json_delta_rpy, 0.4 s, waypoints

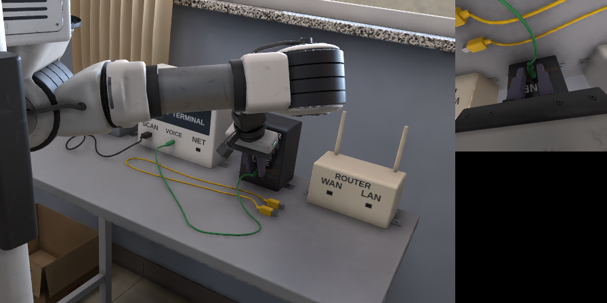R 805 7 56, 43 6 -90, -14 99 0, 21. Camera -66 -548 531, 74 55 -39, 62 -78 10

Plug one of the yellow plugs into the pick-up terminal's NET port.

{"arm": {"position": {"x": -24.2, "y": -5.8, "z": 15.1}, "rotation": {"roll": 1.6, "pitch": 0.4, "yaw": -5.0}}}
